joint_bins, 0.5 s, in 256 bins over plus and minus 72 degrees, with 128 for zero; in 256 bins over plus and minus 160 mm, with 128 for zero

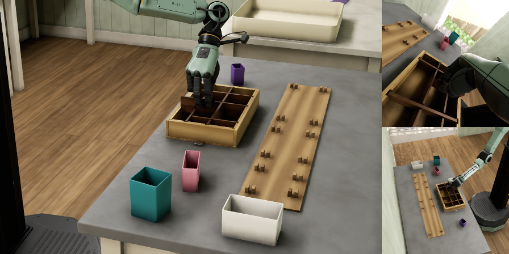R joints -19 28 50 -36 -97 120, 603 35 74, 1 -7 -100, -16 -98 7, 1, tips 20 45 149, 32 64 150, 8 66 150, -14 51 67. Torso joints 835. Base. Camera 879 -1556 748, -18 89 -42, 98 21 2

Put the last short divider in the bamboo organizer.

128 131 118 128 134 132 0 128 128 128 128 128 128 128 128 128 128 128 128 128 128 128 128
